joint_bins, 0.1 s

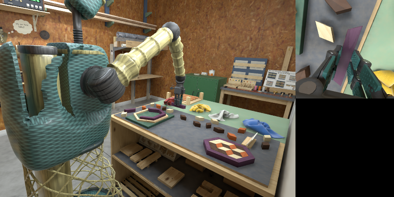R joints 125 -2 16 80 -16 -47 108, 865 -66 95, -1 0 -100, 100 6 -1, 23. Torso joints 596. Base. Camera -304 -841 508, 69 68 -27, 71 -70 4

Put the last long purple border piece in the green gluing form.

129 128 129 129 128 128 127 34 128 128 128 128
